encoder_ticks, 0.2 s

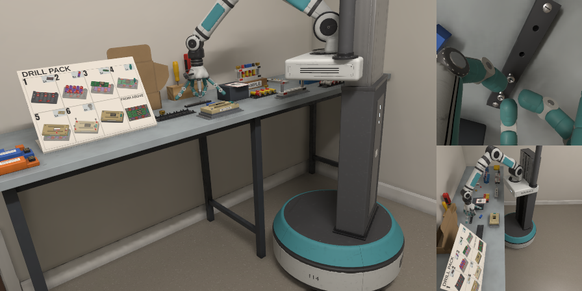R joints -19 43 92 1 45 69, 614 193 856, 0 1 -100, 64 -77 -1, 18, tips 0 -17 133, 112 -36 130, 10 14 133, -10 13 133, -113 -36 129. Torso joints 668. Base. Camera -376 1472 1183, 54 -77 -34, -83 -55 -8
1832,2537,3094,2054,2559,2834,18,0,-17,133,112,-36,130,10,14,133,-10,13,133,-113,-36,129,668,0,0,2048

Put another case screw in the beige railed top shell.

1831,2543,3093,2049,2552,2837,18,0,-17,133,113,-37,129,10,14,133,-10,14,133,-113,-37,129,668,0,0,2048
